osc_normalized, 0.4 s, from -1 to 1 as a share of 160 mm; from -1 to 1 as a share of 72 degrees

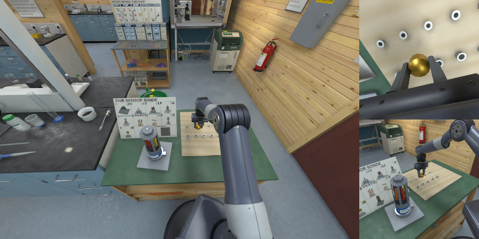R 537 375 82, 0 -1 -100, 53 -85 1, 39. Base. Head 33 49. Camera 8 198 774, 56 36 -75, 54 -84 0

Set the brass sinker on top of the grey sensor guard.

[-0.357, 0.172, 0.419, 0.000, -0.002, 0.125, 0.99, 0.000, 0.000, 0.000, 0.000, 0.000]
